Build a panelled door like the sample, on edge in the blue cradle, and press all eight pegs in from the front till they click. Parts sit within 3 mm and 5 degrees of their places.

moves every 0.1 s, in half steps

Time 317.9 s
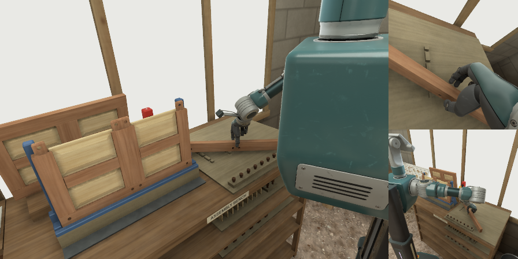C525 R541629477496600498501503600038t515521624i524574625m506573625r490540566l478539560e610532445

hold
hold
Rt500502500i500498500m500498500
Rt500504500i500496500m500496500
Ri500496500m500496500
Rt500503500i500496500m500496500
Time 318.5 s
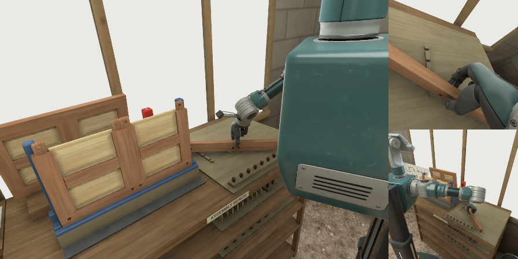C525 R541629477496600498501502600030t515524624i524570625m506569625r490540566l478539560e610532445

Rt500503500i500496500m500496500
Rt500503500i500496500m500496500
Rt500503500i500496500m500496500
Rt500503500i500496500m500496500
Rt500503500i500496500m500496500
Rt500499500i499500500m500499500
Rt500507498i499497499m500497498r500500499l500500499
Rt501516496i499493498m500493497r500500497l501500497
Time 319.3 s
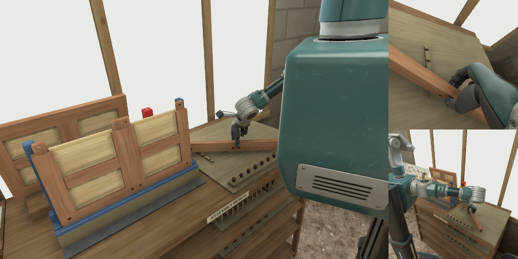C525 R541629477496600498501502600022t515527624i523564625m506564625r490540566l478539559e610532445

Rt502521494i499490497m500491496
Rr500500497l501501497
Rt502520494i499489497m499489496r500500497l501500498
R501490498l500500498
R501480498r500500497l500500498
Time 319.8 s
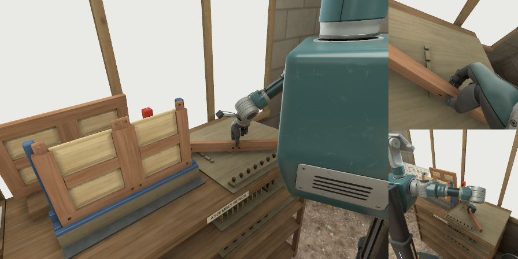C525 R541629477496600497501503600019t515529624i524563625m506563625r490540561l479540555e610532445

R499464497l500500498
R501452496r500501497l500501498
R501442496
R501444496
R499458497r500501499l500501498
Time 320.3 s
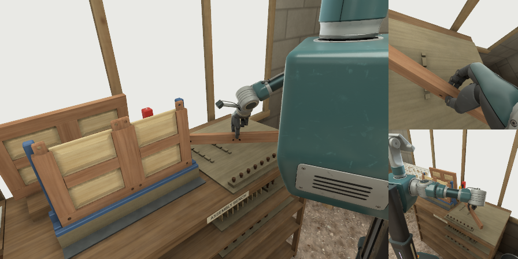C525 R541617476496600498501503600019t515529624i524563625m506563625r490541558l479541553e617532441

R498474499
R501486498
R501492498m500490496r499501499
hold
hold
